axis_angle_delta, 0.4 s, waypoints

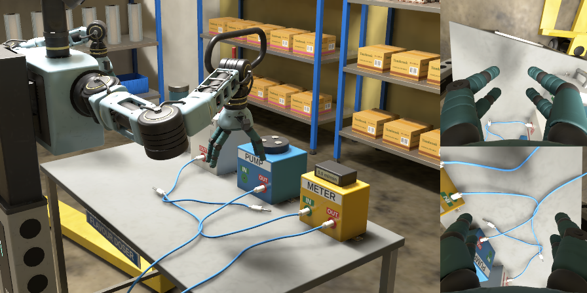R 344 -392 1022, 2 0 -100, -95 31 -2, 112, tips 19 -66 131, 19 66 131, -19 66 131, -19 -66 131. L 336 383 1025, 0 0 -100, 97 26 0, 39, tips 19 27 131, 19 -27 131, -19 -27 131, -19 28 131. Base. Camera -508 -1514 1568, 55 76 -34, 81 -58 -1

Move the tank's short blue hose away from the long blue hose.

right position: -0.5 0.4 0.5; rotation: 0.00 0.24 0.97 2.9; thumb: 0.0 0.0 0.0; index: 0.0 0.0 0.0; middle: 0.0 0.1 0.0; ring: 0.0 -0.1 0.0
left position: 0.0 0.0 0.0; gripper: 4.0; thumb: 0.0 0.1 0.0; index: 0.0 -0.1 0.0; middle: 0.0 -0.1 0.0; ring: 0.0 0.1 0.0
base: 0.0 0.0 0.0
